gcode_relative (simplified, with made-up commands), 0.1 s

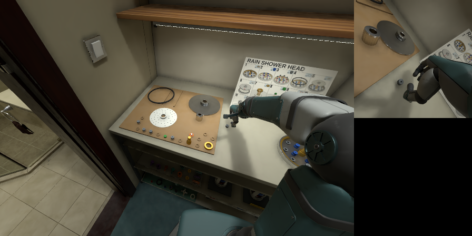R 569 32 47, 3 -6 -100, 99 13 2, 13, tips 18 27 106, 17 67 108, 6 43 74. Base. Camera 18 193 581, 68 17 -71, 24 -97 0

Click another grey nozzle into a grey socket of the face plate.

G91 G1 X0.0 Y0.0 Z0.0 A0.0 B0.0 C0.0 S13.7
